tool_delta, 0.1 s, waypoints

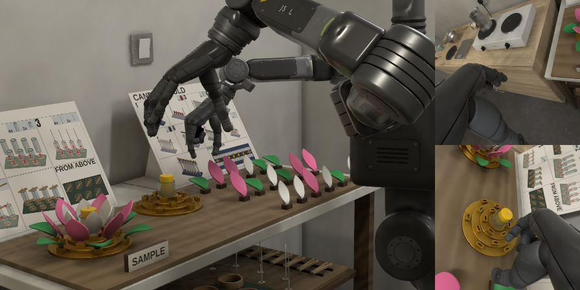R -44 367 1804, 1 100 -2, -87 0 -49, 30, tips 15 14 125, 15 76 126, 6 44 74, -10 40 66, -22 39 60. L -48 188 1134, 0 100 0, 100 0 4, 96, tips 15 12 123, 21 -106 124, 4 -106 125, -13 -107 122, -28 -104 102. Base. Camera 504, 0 19 98, 100 3 0

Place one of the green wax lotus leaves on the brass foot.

R496424504501501481493t500505499i500496499m500500500r500500500l500500500 L500500500500500501500
